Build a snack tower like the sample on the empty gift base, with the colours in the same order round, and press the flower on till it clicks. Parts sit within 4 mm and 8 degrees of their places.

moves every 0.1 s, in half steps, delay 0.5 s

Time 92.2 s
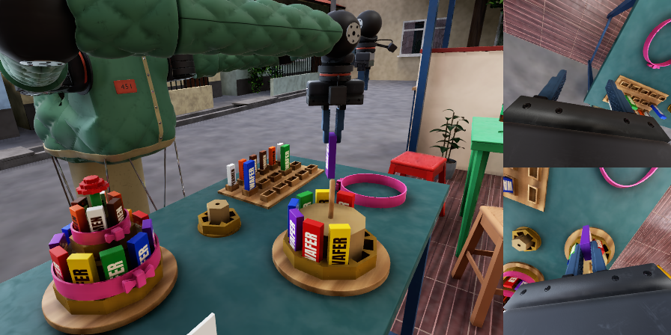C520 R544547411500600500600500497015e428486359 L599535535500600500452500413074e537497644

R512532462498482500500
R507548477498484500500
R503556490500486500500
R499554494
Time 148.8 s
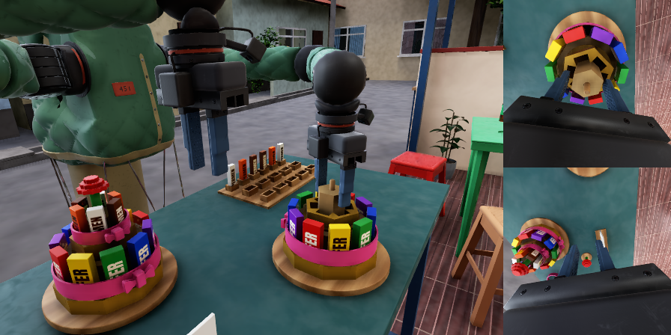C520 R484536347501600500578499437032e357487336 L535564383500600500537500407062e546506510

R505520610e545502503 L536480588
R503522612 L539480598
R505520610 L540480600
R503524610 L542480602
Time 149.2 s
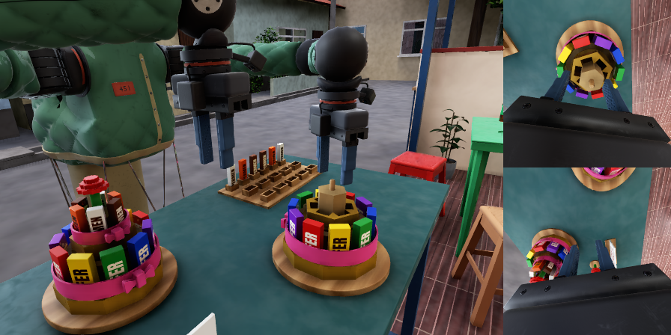C520 R485541366501600500578499438032e362488337 L538556390500600500537500407062e549502517

R505524610 L542480602
R505524610e574506514 L542480600
R504522608e574504516 L539480598
R502520608e579510519 L540480600
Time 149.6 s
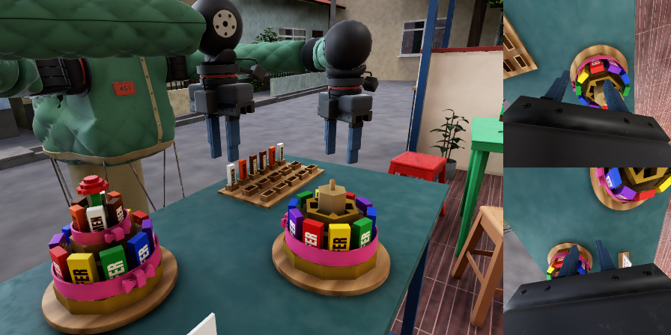C520 R486546390500600499578500438032e371487337 L546552409500600499537499407062e556501536

R503522610e583510523 L542480602
R502522608 L542478600e500494585
R503524610 L542480602
R503522610 L542478600
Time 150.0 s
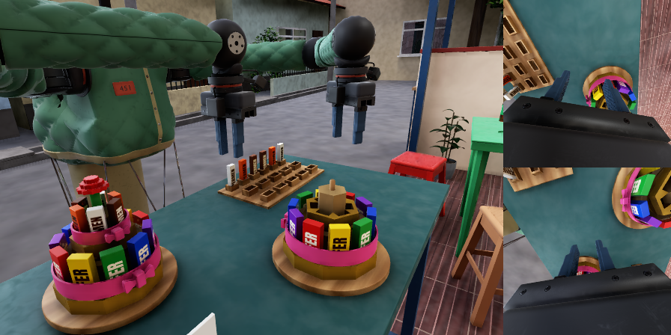C520 R487551413500600499578500438032e384488340 L555548430500600499537499407062e559500557

R504522606 L539480598
R502524606e594516544 L539480596
R500524607e594514550 L540480600
R501522600e588514552 L537478598
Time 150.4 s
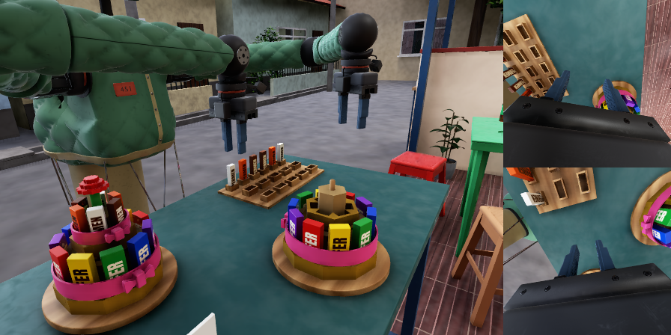C520 R488557436500600500578500438032e402489345 L565545452500600499537499407062e559498579

R500522589 L537480596
R500518574 L539478594
R498520557 L534480587
R498528536 L529482575
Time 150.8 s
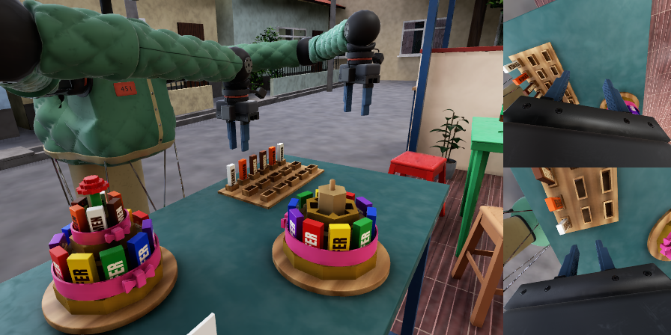C520 R489562459500600499578500438032e422490355 L574541473500600499537499407062e556497599

R496530519 L523484562
R497526506 L520486552
R498514500 L514490537
L509492527
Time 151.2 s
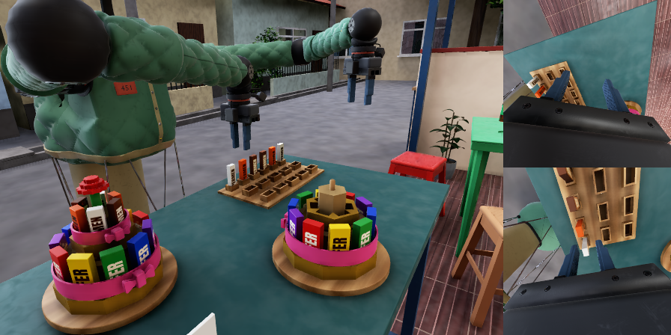C520 R490567476500600499578500438032e436493364 L583538494500600499537499407062e551498615

L504494514
Le503494492
L498496500
hold
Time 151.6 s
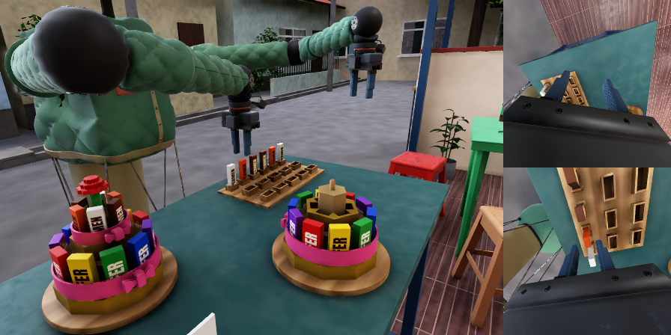C520 R490573478500600500578500438032e438497365 L588535505500600500537500407062e548498624

hold
hold
hold
R496498498 L494496497
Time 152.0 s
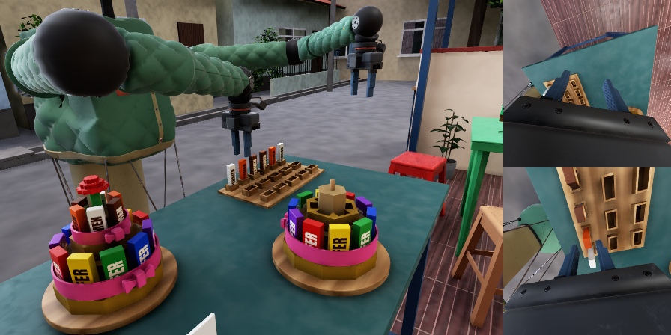C520 R490573478500600500578500438032e438498365 L589535507500600500537500407062e547497625

hold
R496498498
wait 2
R498510500
R496522498500498502500
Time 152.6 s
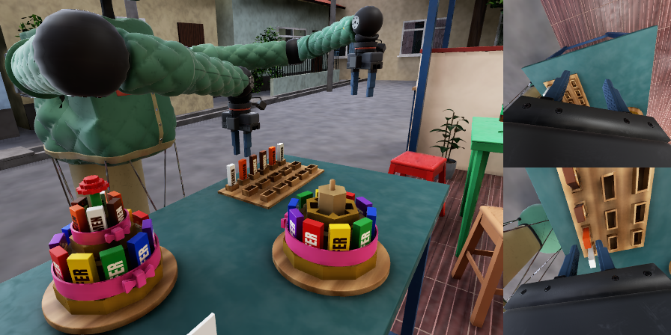C520 R490573478500600500578500438032e438497365 L588535507500600500537500407062e547497625

R496530498e507520505
R498528500
R498520500
R498514498
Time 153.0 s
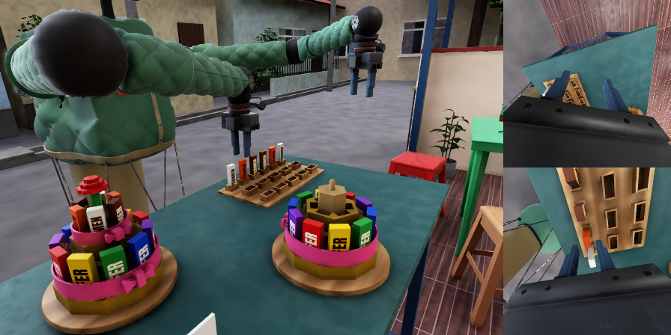C520 R490574478500600500578500438032e438498365 L588535506500600500537500407062e547497625

R498506498
hold
hold
R498496500500500498478
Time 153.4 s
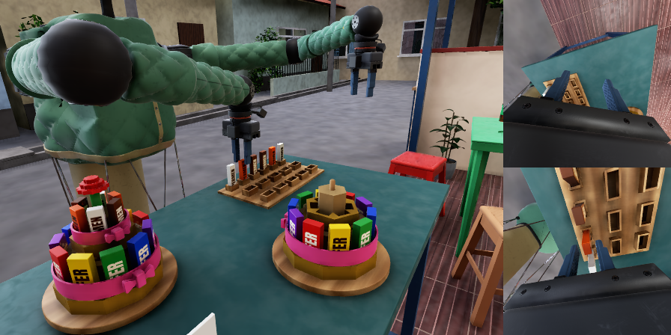C520 R489580478499600500579501438032e439501366 L588535506500600500537500407062e547497625

hold
R498498500
hold
hold
hold
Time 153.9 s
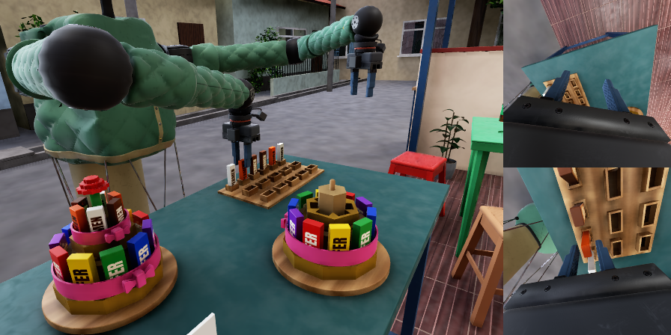C520 R489581478499600500579501438032e439502366 L588535506500600500537500407062e547497625

R496484500500500500496
R496468500500502500504
R500452496500506500500
R501444490500512500500
R507450475500518500500
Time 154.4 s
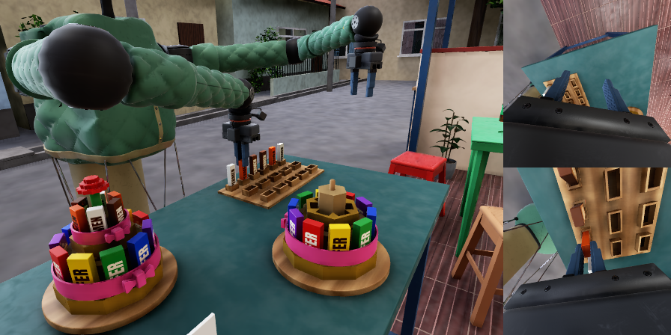C520 R490581478500600500579500438013e439502366 L588535506500600500537500407062e547497625

R513462458500524500500
R521470437500528500500e463486474
R529472420500532500500e454486469
R534470410500536500500e450490467
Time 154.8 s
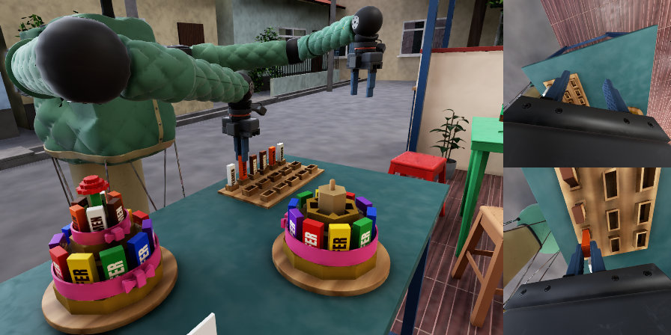C520 R490574477500600500577500436013e437497365 L588535506500600500537500407062e547497625

R534468408500536500500e450496467
R536466405500536500500e452490471
R536470405498538498500
R535470403498538498500
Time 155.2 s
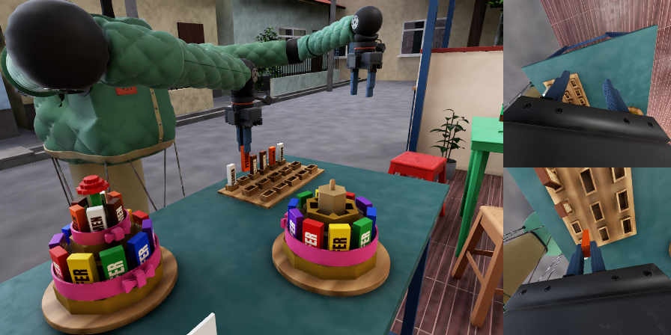C520 R494567467499600500564500423013e429493359 L588535506500600500537500407062e547497625

R535468403500538500500
R535468401500538500500
R533468404500536500500
R536468405498536498500e483488494
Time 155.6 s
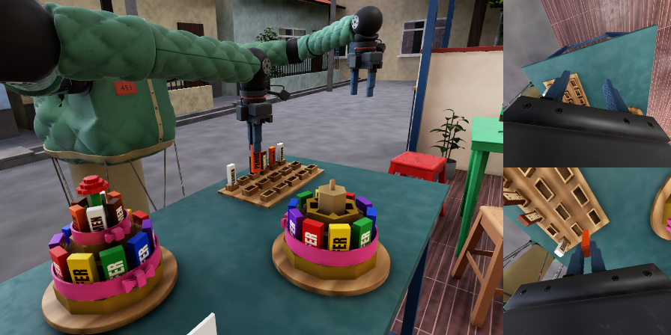C520 R502560447499600501541501409013e417490352 L588535506500600500537500407062e547497625

R537468403498538498500
R536468407500538500500
R535468403500538500500
R534470406498536498500
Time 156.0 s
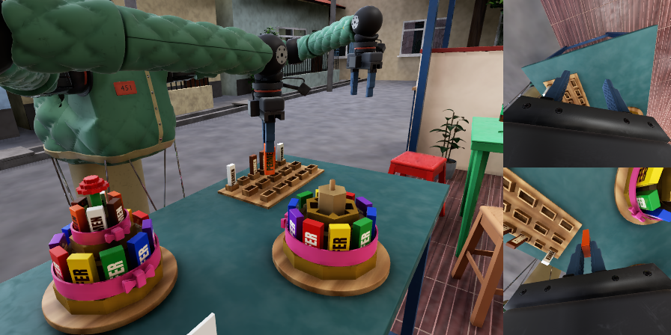C520 R510554426499600501514501401013e409488348 L588535506500600500537500407062e547497625

R534468408498536498500
R530470414500534500500
R526476425500530500500e513494507
R521492439498528498500
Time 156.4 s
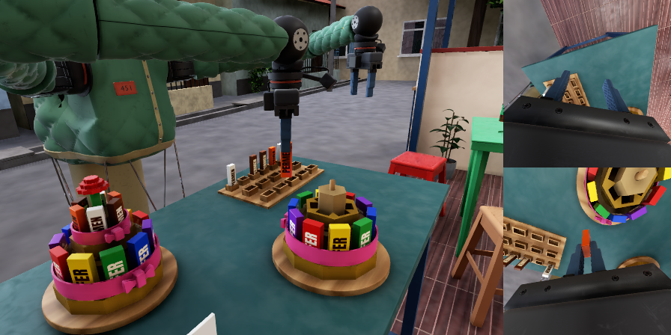C520 R518548406499600501485501401013e405486347 L588535507500600500537500407062e547497626

R517504452498528498500
R510524467500526500500
R505534477500524500500
R501538490500516500500
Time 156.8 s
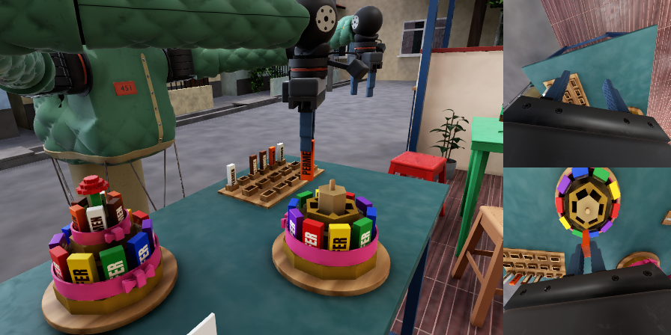C520 R525542386499600501460501408013e404484347 L588535506500600500537500407062e547497626

R500530498500508500500
R500522502500504498500
R498516504
R496508502
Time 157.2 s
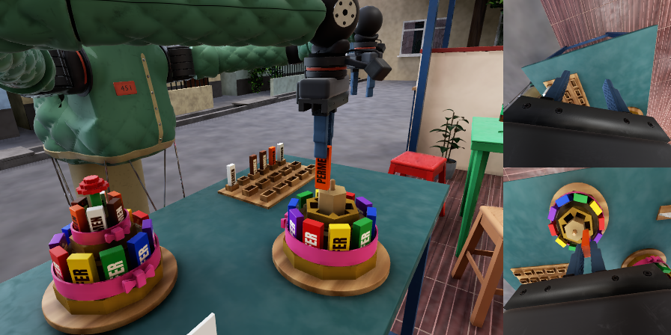C520 R529545377500600501443500418013e405485347 L588535507500600500537500407062e547497626

hold
hold
hold
hold
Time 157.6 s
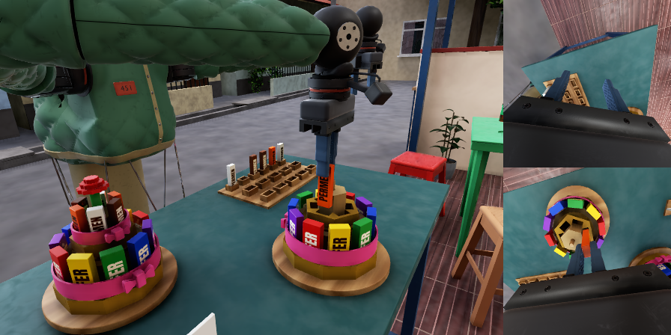C520 R530552376500600500438501422013e406488347 L588535506500600500537500407062e547497626

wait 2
R498498500
R496502502
R496506502
R496506500
R496506500
R498508500
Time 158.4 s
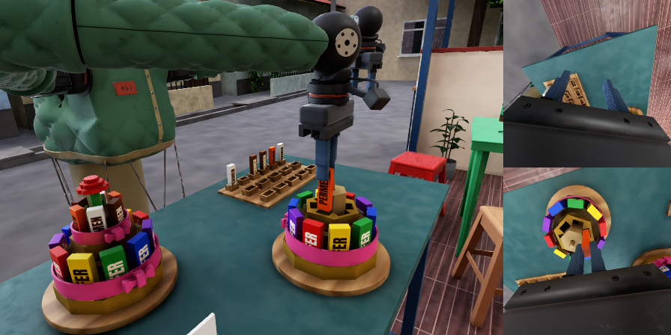C520 R530553377500600501438501422013e406488347 L588535506500600500537500407062e547497626

R498508500
R498506500
R496506498
R496508498
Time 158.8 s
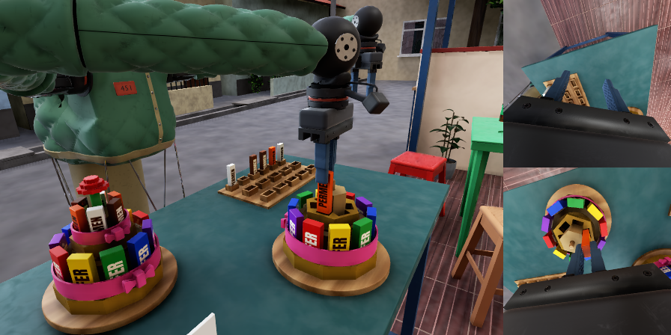C520 R530555377500600501438501422013e406489347 L588535506500600500537500407062e547497626

R496508500
R498508500
R498508500
R496508500
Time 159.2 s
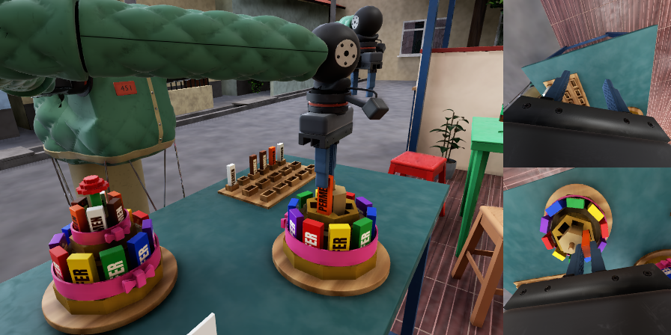C520 R530557377500600500438501422013e406490347 L588535506500600500537500407062e547497626

R496504500
hold
hold
R498498498500498500510
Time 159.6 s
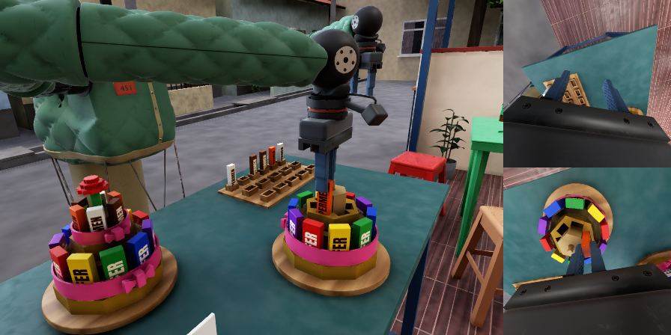C520 R530559377500600501438501422013e406492347 L588535506500600500537500407062e547497626

hold
R496498500500500500500
R496498500
R496494500
R498480500
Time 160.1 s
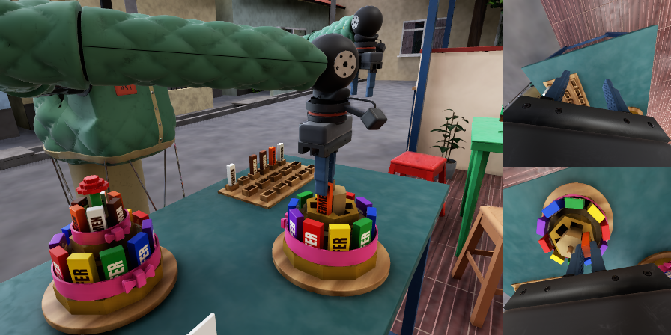C520 R530560377500600501438501421013e406492347 L588535506500600500537500407062e547497626

R498466500
R496456504500494500500
R493454511500486500509e515484508
R491464523500480500500e515486508
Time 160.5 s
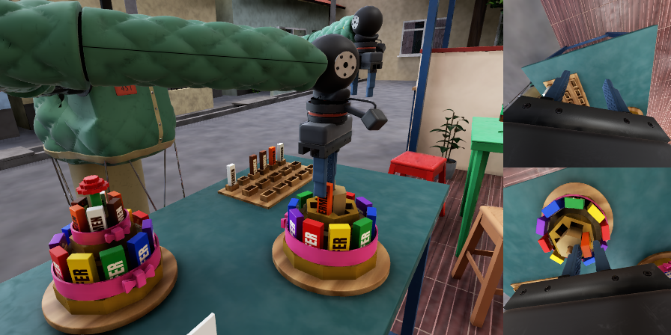C520 R530560377500600501438500421023e406492347 L588535506500600500537500407062e547497626

R484480540500478500500
R479498559500476500500
R474508575500472500500
R472512590500466500500
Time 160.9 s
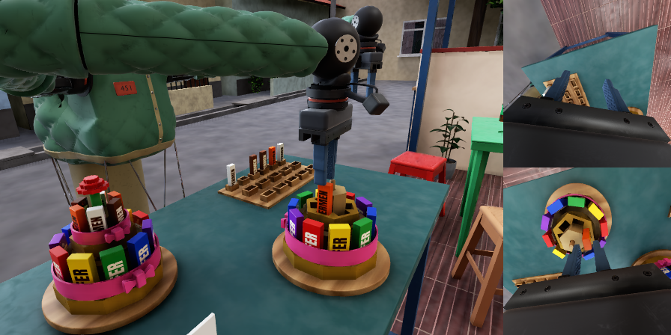C520 R529552378500600500442500418023e406488347 L588535506500600500537500407062e547497626

R469514600500464500500
R468514606500462500500
R467514602500462500500e536508516
R468514604502460500500e538506518
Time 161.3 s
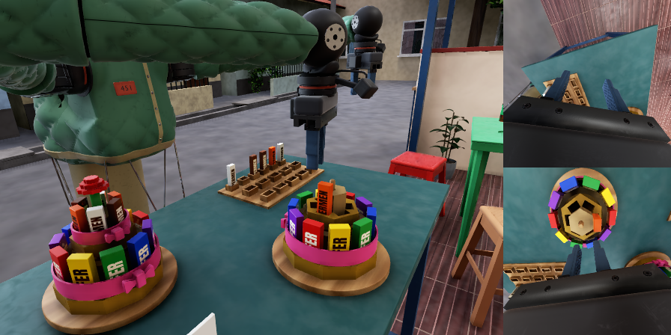C520 R526551390500600500458500409032e406487347 L588535506500600500537500407062e547497626

R467514600502462500500
R467514600500462500500
R467514602500462500500
R469514602502464500500
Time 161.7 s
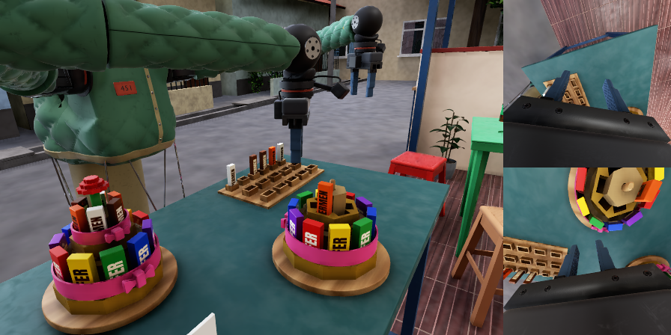C520 R520555412500600499485499401032e410488349 L588535507500600500537500407062e547497626

R468514604502462500500
R466514605500462500500e558508536
R466514605500462500500
R468514604500462502500
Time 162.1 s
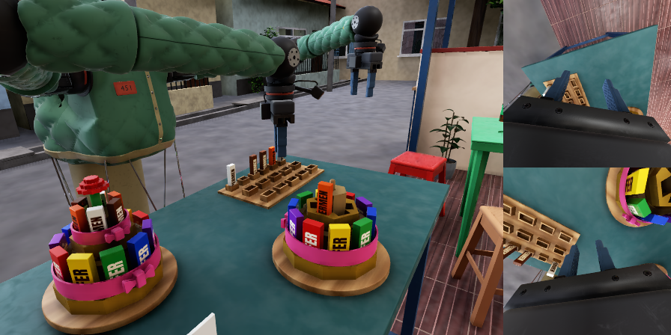C520 R513558434500600499514499401032e418489353 L588535506500600500537500407062e547497625

R467514602500462502500
R469514598502462500500
R470512592502466500500
R473512580500470500500
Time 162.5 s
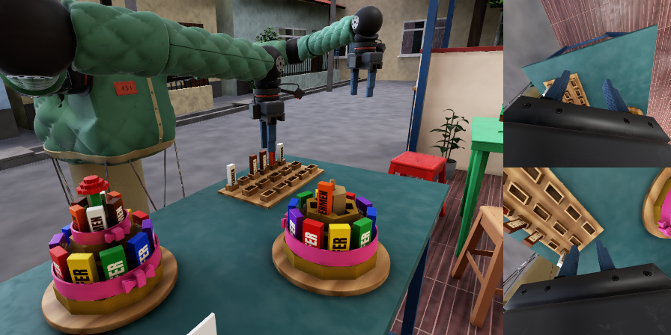C520 R507562456500600499541499409032e429490359 L588535506500600500537500407062e547497625

R477514565500474500500e545512539
R483522546502476500500
R489528527502480500500
R493528513500488500500
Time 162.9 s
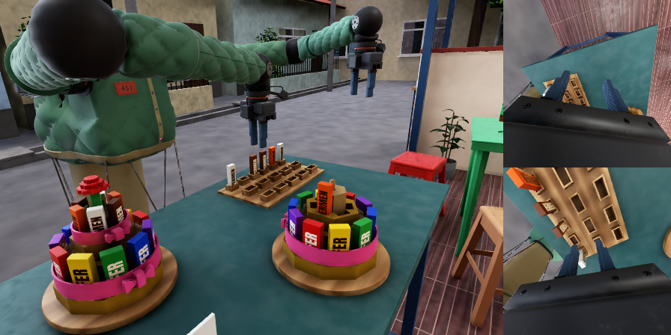C520 R501565477500600500564500423032e441492368 L588535506500600500537500407062e547497625

R496518502500494500500
R498508498
hold
hold
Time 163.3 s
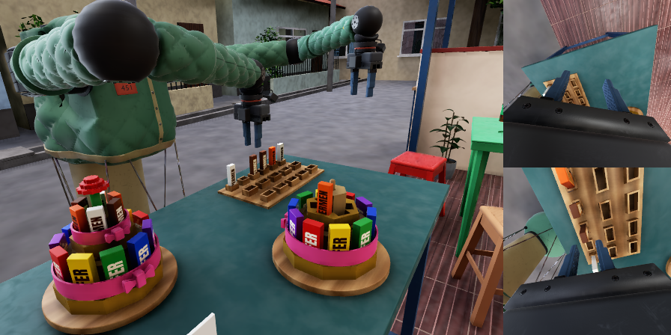C520 R498570488500600500577500436032e448495374 L588535507500600500537500407062e547497625

hold
R498508500500500498500
R498520500
R498528500
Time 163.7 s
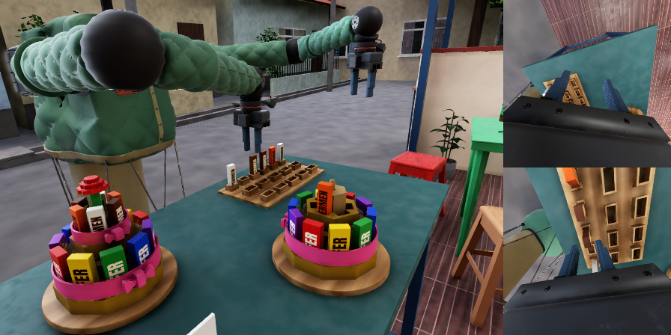C520 R498573488500600500578500438032e449497375 L588535506500600500537500407062e547497625

R498528500
R498522500
R496514500
hold
hold
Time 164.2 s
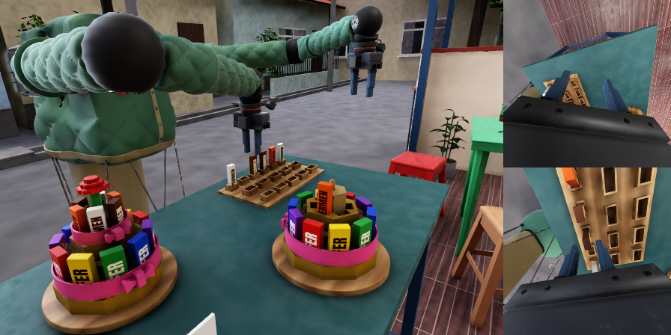C520 R498577488500600500578500438032e449499375 L588535507500600500537500407062e547497625

R498498500500500500477
hold
hold
hold
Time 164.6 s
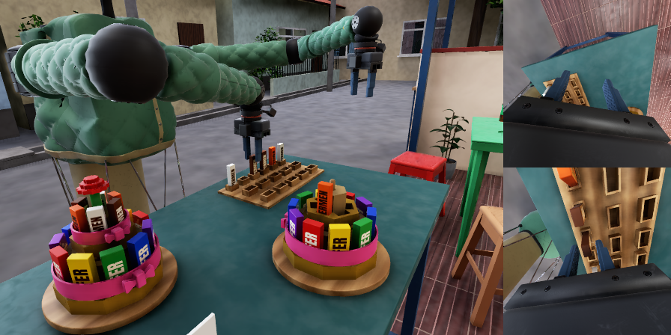C520 R498581488500600500578500438032e449502375 L588535506500600500537500407062e547497625

hold
hold
R498484500500500500495
R498468500
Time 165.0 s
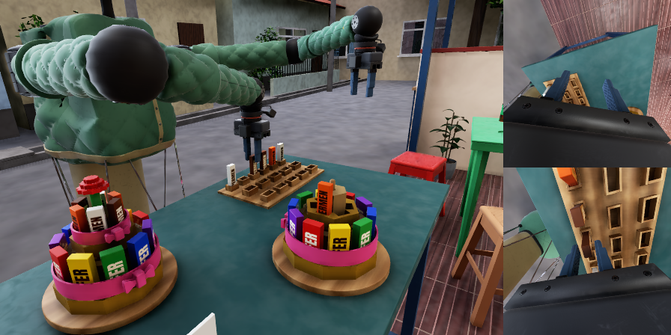C520 R498581488500600500578500438013e449502375 L588535506500600500537500407062e547497625

R498452496500498500500
R499446492500494500500
R503452477500492500500e484474486
R508462461500492500500
R513470440502492500500
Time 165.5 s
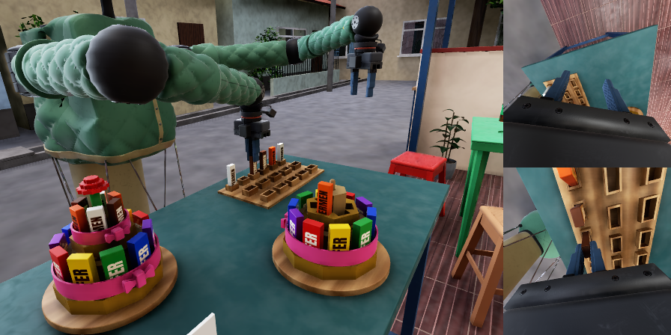C520 R498580488500600500578500438013e449500375 L588535506500600500537500407062e547497625

R517474424500490500500
R522476411500488500500
R523474405500488500500
R525472399500488500500
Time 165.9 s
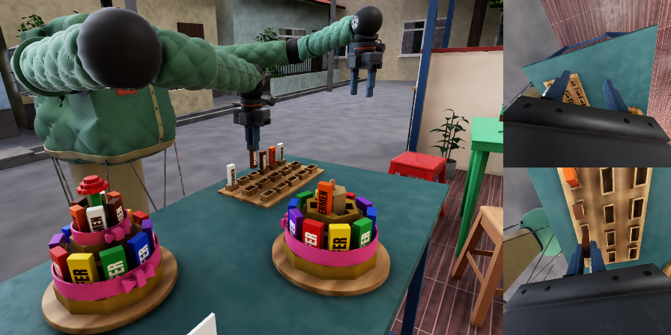C520 R499570485500600500581500441013e445494372 L588535507500600500537500407062e547497625

R525472399498488500500e450492465
R525472399498486498500e452492469
R525472401500486498500e455494473
R525472401500486500500
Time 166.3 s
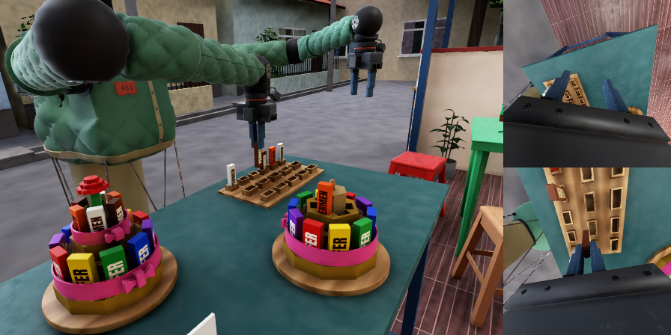C520 R503565469500600500585500448013e434492362 L588535506500600500537500407062e547497625

R523472403500488500500
R525472401500488500500
R523474403500488500500
R525472401498486500500
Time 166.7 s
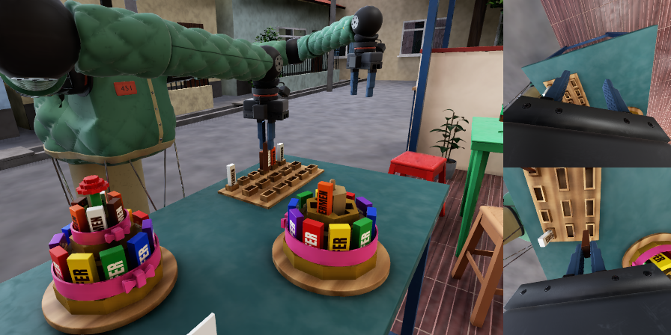C520 R509559447500600500590500456013e422490355 L588535506500600500537500407062e547497625

R525470401498486498500
R523472405500488498500e483498492
R523474403500488500500e489496495
R520476411500488500500
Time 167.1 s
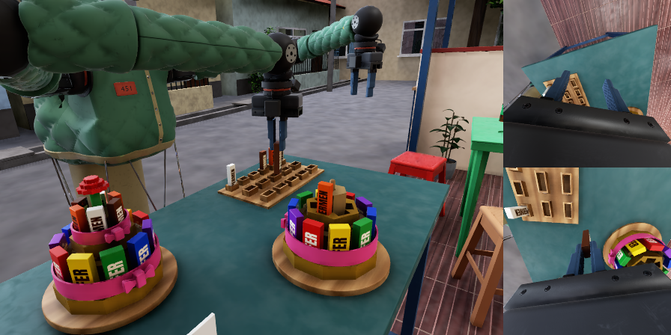C520 R515554426500600501594500465013e412489350 L588535506500600500537500407062e547497625

R517480422498490500500
R515484436498492500500
R512488448500492498500
R508504463500492498500
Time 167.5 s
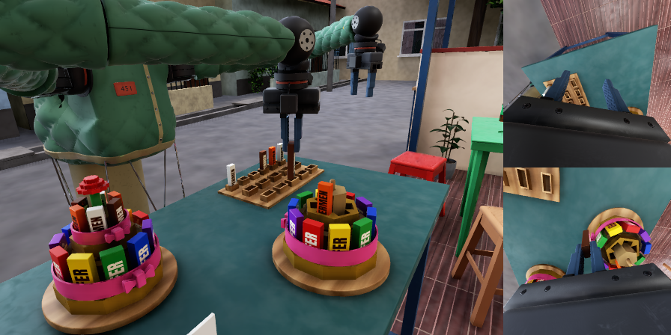C520 R520549405500600501597500474013e407488347 L588535506500600500537500407062e547497626

R503516473500494500500
R503524488500496500500
R501524494
R500522498
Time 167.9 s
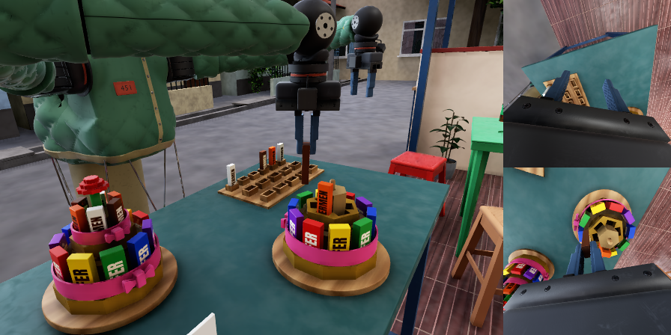C520 R525545389499600500598501481013e405488347 L588535506500600500537500407062e547497626

R500516500
R500508500
hold
hold
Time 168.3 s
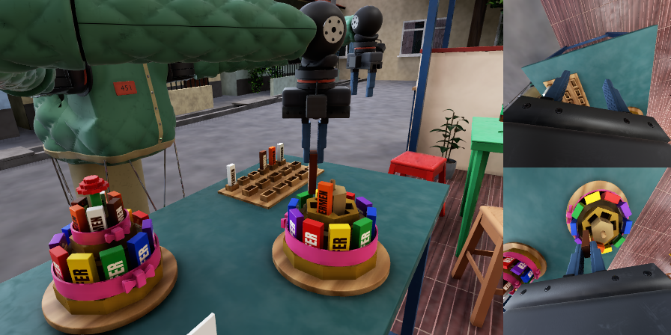C520 R526549384500600501599500485013e405490346 L588535506500600500537500407062e547497626

R496496500500498500500
hold
hold
hold
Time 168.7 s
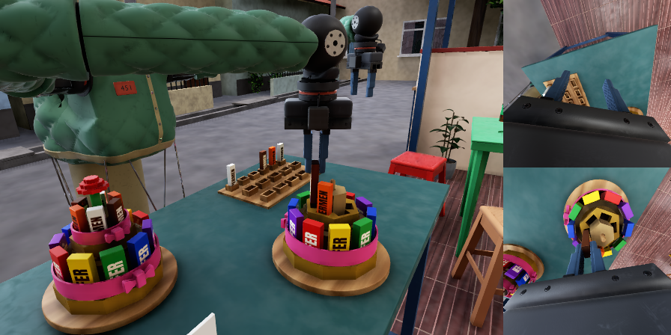C520 R527553384500600500599500485013e405492346 L588535506500600500537500407062e547497626

hold
hold
R498498498500502500500
R500502498
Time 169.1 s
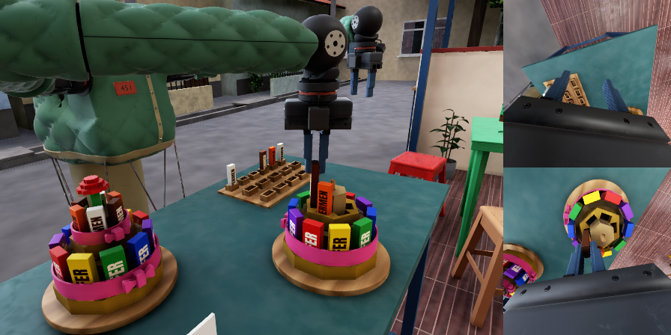C520 R527553384500600500599500486013e405492346 L588535506500600500537500407062e547497626

R500506498500502500500
R498506498
R496506498
R496508500
R498508500
R498508500
R498508500
